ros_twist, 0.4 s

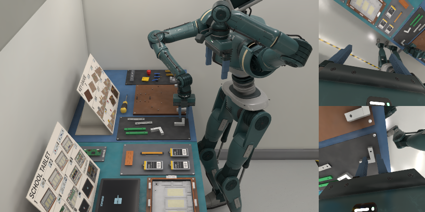R 293 -33 46, 0 0 -100, -93 37 0, 26. L 360 379 521, 0 0 -100, 0 -100 0, 110. Base. Camera 960 1428 1109, -29 -80 -53, -94 34 0

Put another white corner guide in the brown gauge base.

right_twist: {linear: {x: 0.000, y: 0.000, z: -0.024}, angular: {x: 0.00, y: 0.00, z: -0.05}}
right_gripper: {position: 0.026}
left_twist: {linear: {x: 0.000, y: 0.000, z: 0.000}, angular: {x: 0.00, y: 0.00, z: 0.00}}
left_gripper: {position: 0.110}
cmd_vel: {linear: {x: 0.000, y: 0.000}, angular: {z: 0.000}}
